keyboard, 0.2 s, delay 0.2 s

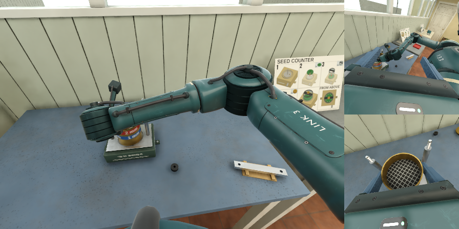R -171 334 389, -12 59 80, 99 1 14, 99. L -297 54 85, 77 16 61, 62 3 -79, 110. Base. Head -8 40. Camera 545, 0 64 77, 100 0 0

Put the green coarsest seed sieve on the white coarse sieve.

R> a3 f3 w16 x14
